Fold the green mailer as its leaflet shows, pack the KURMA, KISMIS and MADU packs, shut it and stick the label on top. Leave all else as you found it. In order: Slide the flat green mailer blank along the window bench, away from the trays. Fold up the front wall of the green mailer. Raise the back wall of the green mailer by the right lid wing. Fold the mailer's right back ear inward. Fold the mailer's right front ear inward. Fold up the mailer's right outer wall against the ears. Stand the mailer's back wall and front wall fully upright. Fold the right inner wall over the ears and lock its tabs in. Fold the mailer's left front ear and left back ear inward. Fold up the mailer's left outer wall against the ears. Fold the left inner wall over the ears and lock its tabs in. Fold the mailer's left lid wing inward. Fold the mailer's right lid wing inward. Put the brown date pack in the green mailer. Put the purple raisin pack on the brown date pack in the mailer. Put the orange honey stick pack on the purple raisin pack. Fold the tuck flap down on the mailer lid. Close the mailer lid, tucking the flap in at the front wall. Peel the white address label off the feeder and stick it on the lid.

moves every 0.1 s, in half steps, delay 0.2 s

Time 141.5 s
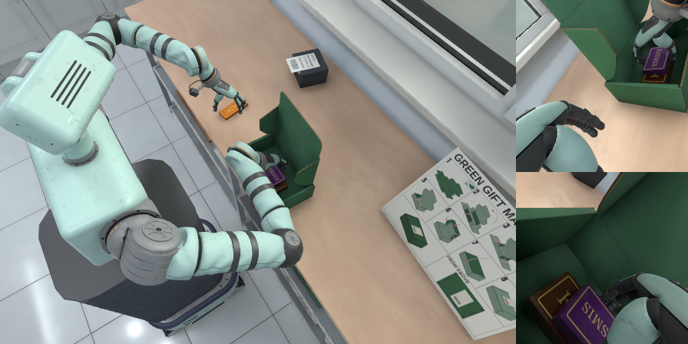C562 R502747381506599491585500552055t512507604i518574605m503574606e507696303 L466725431490599489401491506073t513504605i518419606m503418606e380670466

R500470498i500505500m500505500 L501514538503536493500
R498448498e513476506 L498514537503538495500
R498438498e514470508 L498516537503538493500
R497438492e513472502 L499518539503538493500
R487450462498498511500 L499518539503538493500
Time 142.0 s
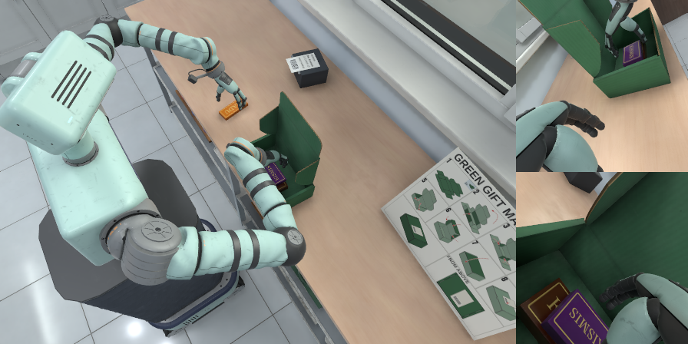C562 R502740381506599491585500552071t512498604i518581605m503581606e508694304 L466730443492600494409495540073t513504605i518419606m503418606e378672466

R479464431498496521500 L499518539501536494500
R477472417499494527500 L498516537501536494500
R480476412497492527500 L498516535503534495500
R492484410496492525500 L500508520504522497500
R506492410496494521500 Lt500499500
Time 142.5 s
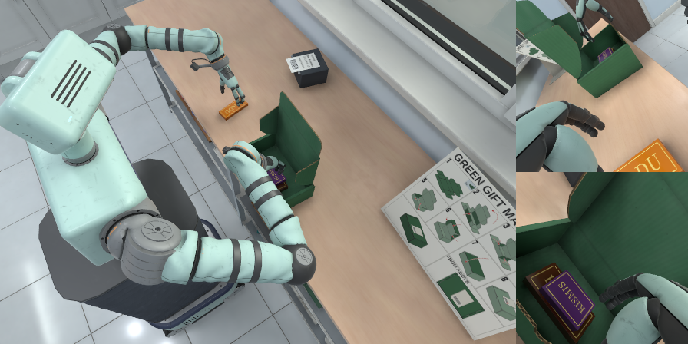C562 R497729367491599490582513556071t512497604i518581605m503581606e513686292 L466736454497600496428500570073t513504605i518419606m503418606e381679464

R518500409495494519500
R527508412497494517500 L498498498
R531510413497496517500
R532510415497496517500
R532510415497494515500
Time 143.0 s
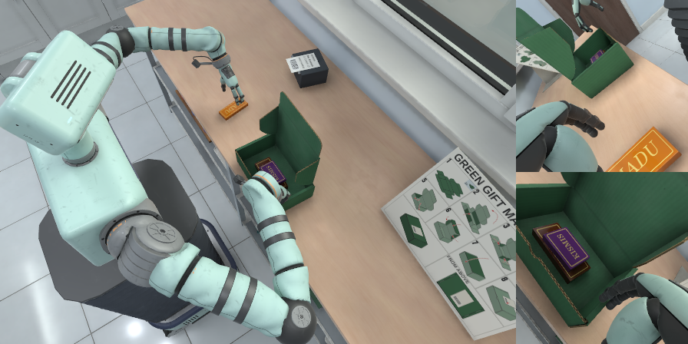C562 R501729342473595486574530560071t512497604i518581605m503581606e509678263 L466737456497600497433500574072t513503605i518419606m503418606e383680464

R529510422496494513500
R518504452
R505500485500500502500
hold
hold
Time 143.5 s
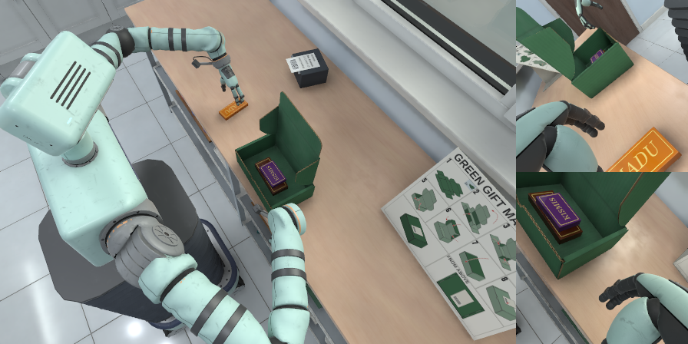C562 R508731324464592483568539562071t512497604i518581605m503581606e501667244 L466737456497600498433500574072t513503605i518419606m503418606e383680464

hold
R498496498 L498496498
L498494498
hold
hold
hold
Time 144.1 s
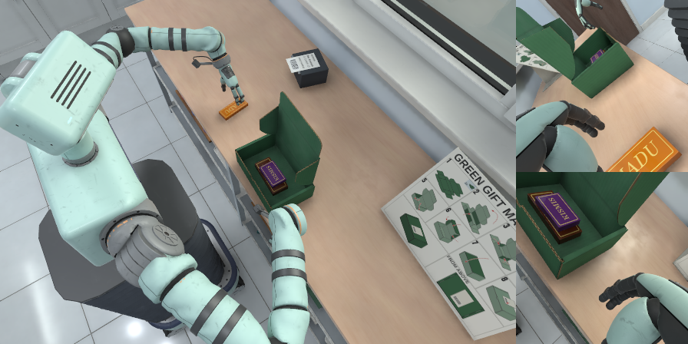C562 R508731324463591483568539562071t512497604i518581605m503581606e501666244 L466736456497600498433500574072t513503605i518419606m503418606e383680464

L498518498
L500538498
L500546498
L500546498
L498544498
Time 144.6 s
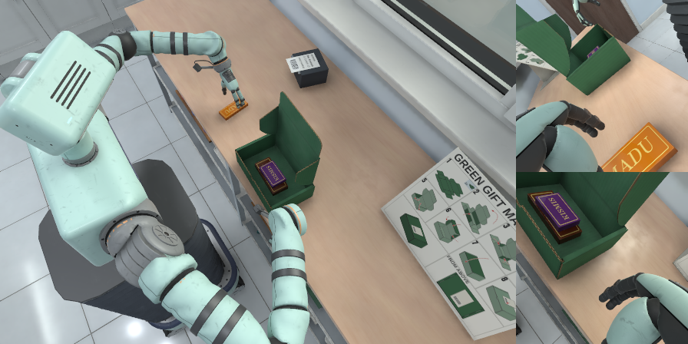C562 R508731324463591483568539562071t512497604i518581605m503581606e501666244 L466742456497600497433500574072t513503605i518419606m503418606e384683463

L498540498
L498524498
L498506498
hold
hold
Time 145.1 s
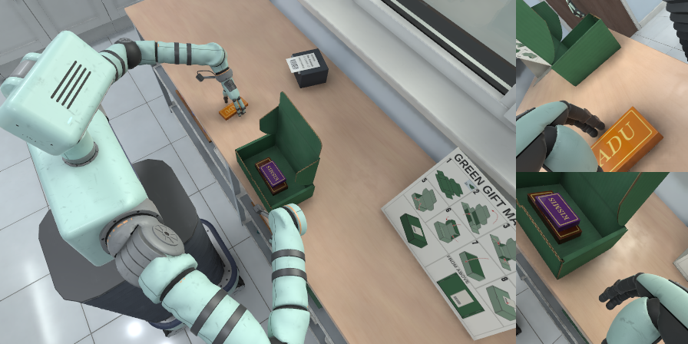C562 R508731324463591483568539562071t512497604i518581605m503581606e501666244 L466753456497600497433500574072t513503605i518419606m503418606e386689460

Lt500495500i500503500m500504500
hold
Li500503500m500505500
Lt500496500i500503500m500505500
Lt500496500i500503500m500505500
Lt500496500m500505500
Lt500496500i500503500m500505500
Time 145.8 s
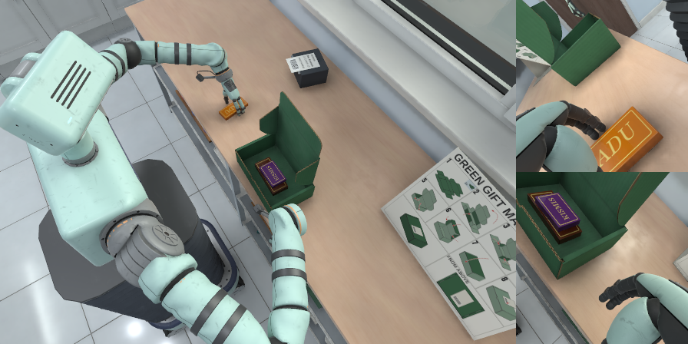C562 R508731324463591483568539562071t512497604i518581605m503581606e501666244 L466753456497600498433500574062t513498605i518422606m503424605e386689460

Lt500496500m500505500
Lt500496500i500503500m500505500
Lt500496500i500503500m500505500
Lt500496500i500503500m500505500
Lt500496500i500503500m500506500
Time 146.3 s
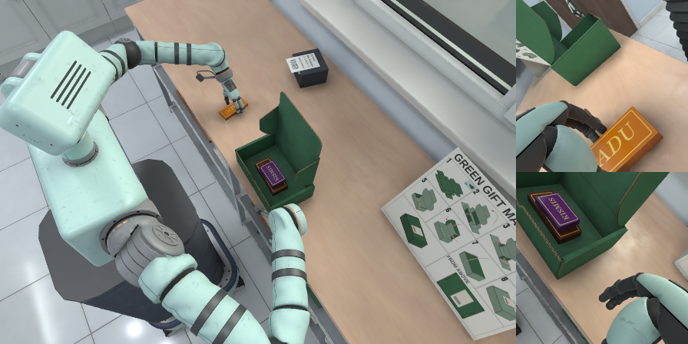C562 R508731324463591483568539562071t512497604i518581605m503581606e501666244 L466753456497600498433500574050t513492605i517426606m503431606e386689460

Lt500501500i500503500m500501500
Li500503500
Li500504500
Li500504500
Li500505500
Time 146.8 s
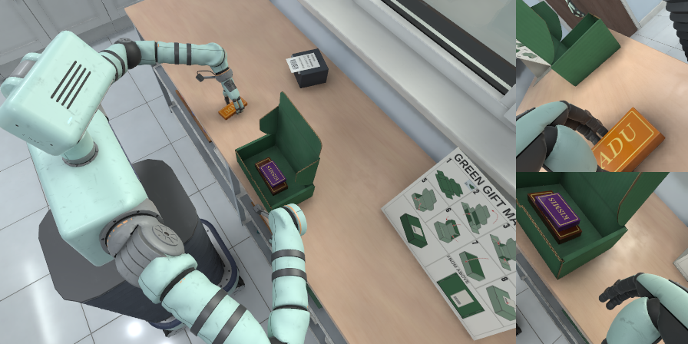C562 R508731324463591483568539562071t512497604i518581605m503581606e501666244 L466753456497600498433500574045t513491605i517431606m503434606e386689460

Li500505500
Li500506500
Lt500496499i500502499m500502499
Lt500491499i500504499m500503499
Lt500487499i500506499m500504499
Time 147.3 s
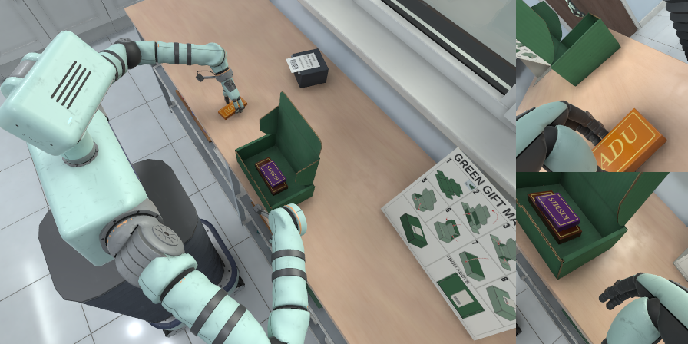C562 R508731324463591483568539562071t512497604i518581605m503581606e501666244 L466753456497600498433500574044t513492605i517437606m503435606e386689460

Li500507499
Lt501488499i500508498m500505499
L498474498
L499432496i500508499
L496414480500494500500e481450520
L494426452500482500500
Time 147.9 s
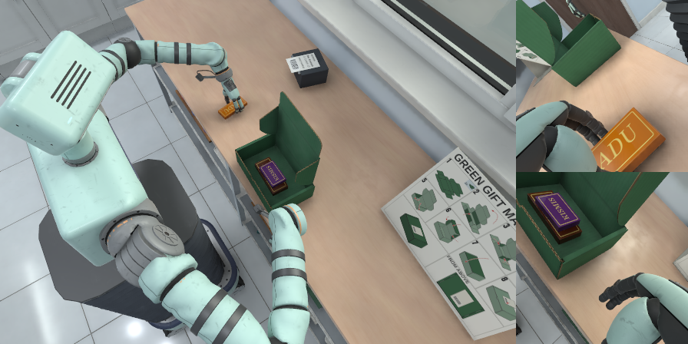C562 R508731324463591483568539562071t512497604i518581605m503581606e501666244 L466751456497600498433500574040t513489604i518437605m503436605e385688461

L491446428498472500500
L488462413498468498500
L487472405498466500500
L487472403498464500500
L489472402500464500500
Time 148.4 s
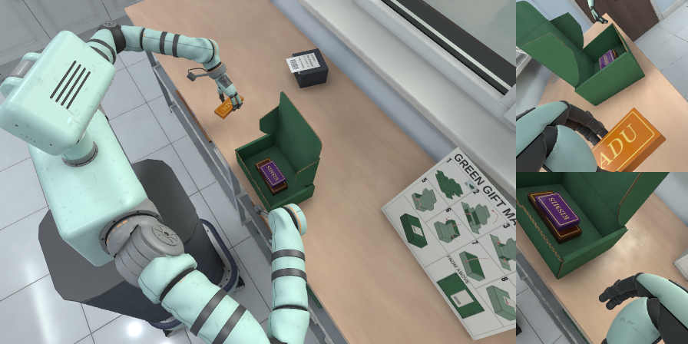C562 R508731324463591483568539562071t512497604i518581605m503581606e501666244 L465734441498600498420500560040t513489604i518437606m503436605e377676465

L489474402498466500500
L495476405498464500500
L511480413498464500500
L530484419498464498500
L546492427498464498500
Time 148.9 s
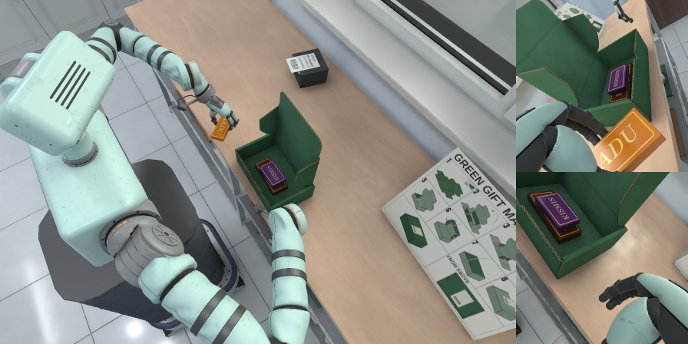C562 R508731324463591483568539562071t512497604i518581605m503581606e501666244 L463727414498600497405499530040t513489604i518437606m503436605e381677465

L557498431498464500500
L561498432500464500500
L561498434500462500500
L561500434500462500500
L561500434500464498500
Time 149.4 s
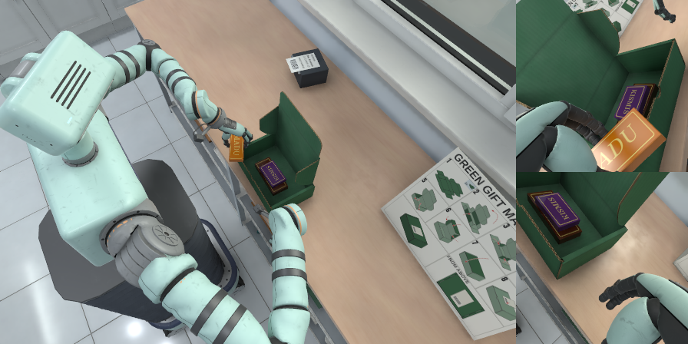C562 R508731324463591483568539562071t512497604i518581605m503581606e501666244 L476726394500600496400500496040t513489604i518437606m503436605e408688454

L561498434500464498500
L546498449500472500500
L518498476
hold
hold
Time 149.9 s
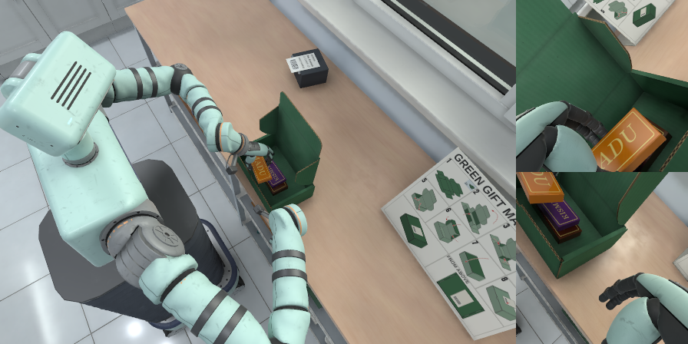C562 R508731324463591483568539562071t512497604i518581605m503581606e501666244 L493726376501600497407500464040t513489604i518437606m503436605e431692433

L496498503
hold
hold
L500498502500498500500
hold
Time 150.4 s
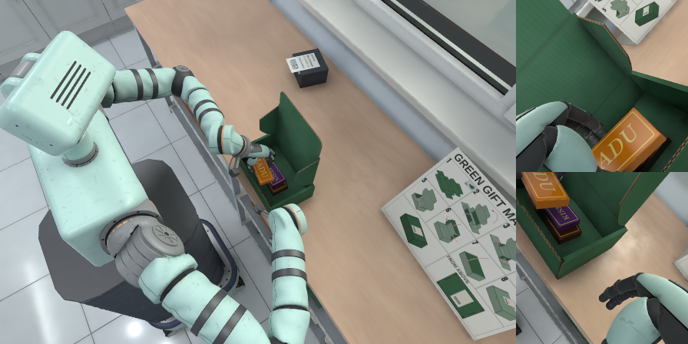C562 R508731324463591483568539562071t512497604i518581605m503581606e501666244 L494726376501600497407500463040t513489604i518437606m503436605e432692432

hold
L496498501
hold
L500500502
L519518513
L534540522
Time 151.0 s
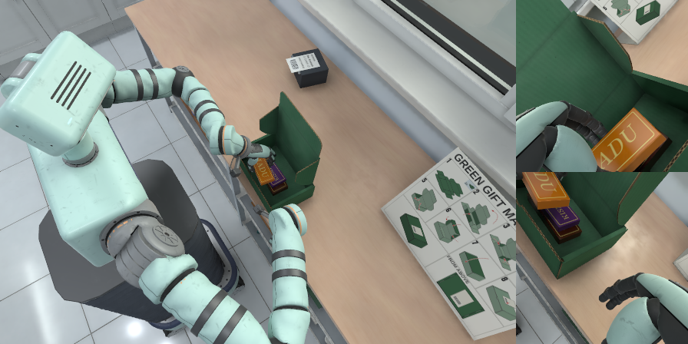C562 R508731324463591483568539562071t512497604i518581605m503581606e501666244 L494727376501600497407500462040t513489604i518437606m503436605e432692432

L530556519
L518560511
L507542507
L498520502
L496512501
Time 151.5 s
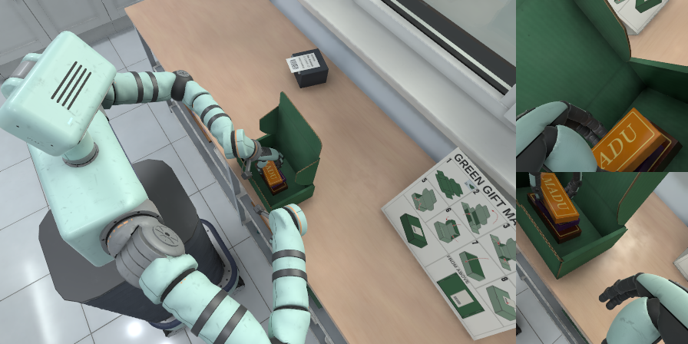C562 R508731324463591483568539562071t512497604i518581605m503581606e501666244 L501739380501600497407499462040t513489604i518437606m503436605e431696431

L498510500
hold
hold
R505460519511502494500t500503500i500497500m500498500 Lt501491499i499506499m500503499
R515422536525504490500t500508500i500492500m500492500 L496500501t500497500i500502500m500501500
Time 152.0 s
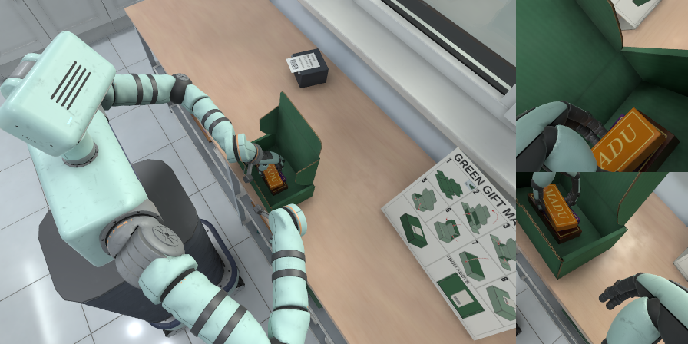C562 R508731324463591483568539562071t512497604i518581605m503581606e501666244 L501743380501600497407500462040t513489604i518437606m503436605e430698430

R517412540530504488500t500512500i500488500m500489500 Lt500501500i500499500m500499500
R517412540530504487500t500502500i500499500m501500500 Lt500501500m500498500
R516412542530506487500t501511500i499493500m500497499 Lt500502500i500498500m500498500
R514414544530506488500t500501500i500498500m500497500 Lt500502500i500498500m500498500
R510416547531504490500t500503500i500496500e503498504 L498498500t500505500i500493500m500493500
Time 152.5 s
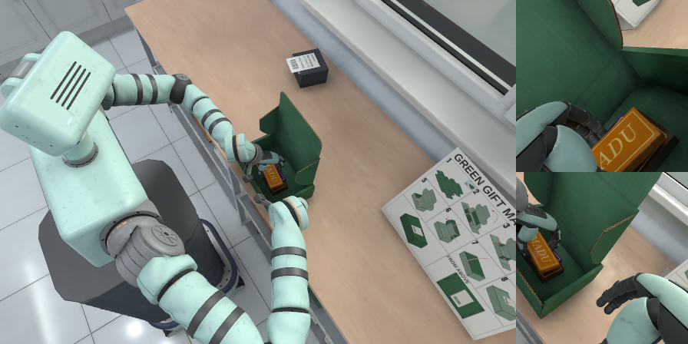C562 R512714333472596504573519565053t512506605i518571605m503573606e499659242 L501743380501600497407500462043t513491604i518436606m503435605e429698430

R507418552531500492500t500502500i500498500m500499500 L498492500t500510500i500487500m500486500
R504422556530500495500t501518498i500489499m500495499 L498460500t500514500i500483499m500478499
R500424559530500495500t500501500i500499500m500498500 L492428501498500498500t500516498i500485499m500480499
R499424561530500495500i500502500 L462422505486500500500t500510498i500490499m500489500e488476535
R501426561530500497500 L430426508474500501500t500504499i500493499e463484555
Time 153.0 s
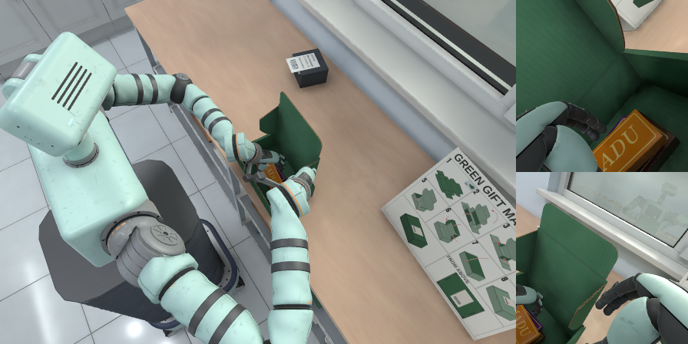C562 R516691348480593532576494565042t513513605i518566605m503570605e501657244 L501740380501600497407500462066t513501605i518423606m503421605e430697431

R504438570532502496500 L415430511467500500500e446490562
R510456579532504494500 L413436515465498500500e436494562
R515478587532506494500 L420460539467496498500e412506562
R520498590532510494500 L428488562470496493500
R522504591530512495500 L439514580474494490500
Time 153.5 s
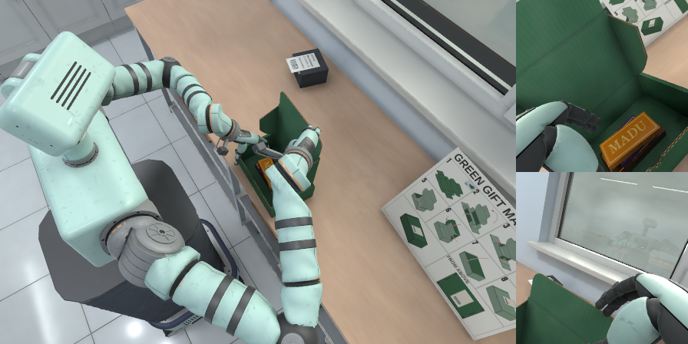C562 R518673367483581557576473560045t513511605i518568605m503569606e509666257 L484720382503596473408492463081t513510603i518410604m503410605e419693445

R519504586528512495500 L453530590476490488500
R509504553518508497500 L482536582477488486500
R503502516 L519538570476484482500
L554538553478480480500
L572536538480480479500
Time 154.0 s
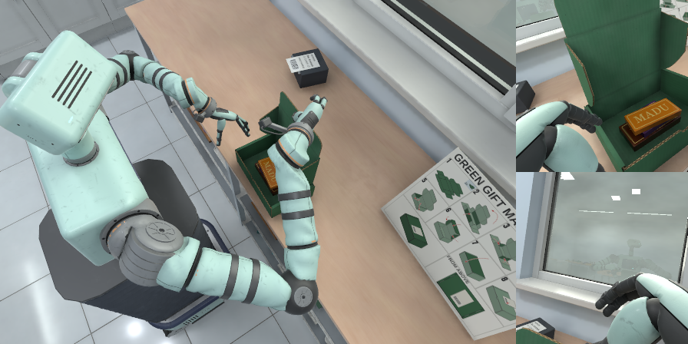C562 R523673390491565576579458545045t513511605i518568605m503569606e512685278 L471724402515586451410492458081t513510603i518410604m503410605e383698456

L550522519487488486500
L517506505
hold
L497498496500498500500
hold
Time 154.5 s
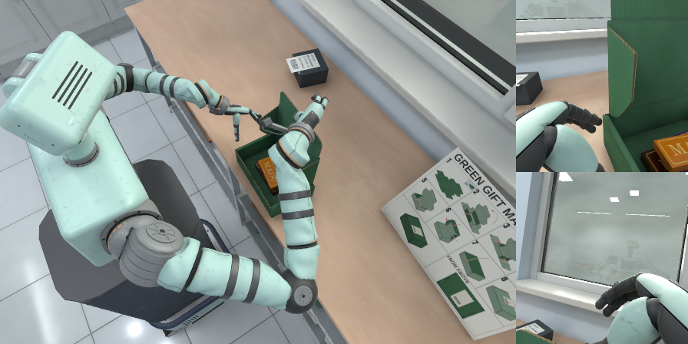C562 R524674390492564576579458544045t513511605i518568605m503569606e512685278 L484731411533574442415497448081t513510603i518410604m503410605e380706451

hold
hold
hold
L498496498
L500494498
hold
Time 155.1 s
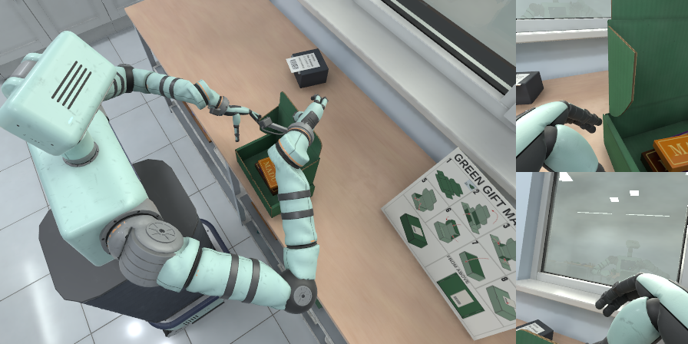C562 R524674390492564576579458544045t513511605i518568605m503569606e512685278 L484731411533574442415497447081t513510603i518410604m503410605e380706451

hold
L498498498
hold
R496502499t500505500i500495500m500495500 L501498494
R495514495 L505500483
R497522494t500505500i500495500m500495500 L508506478
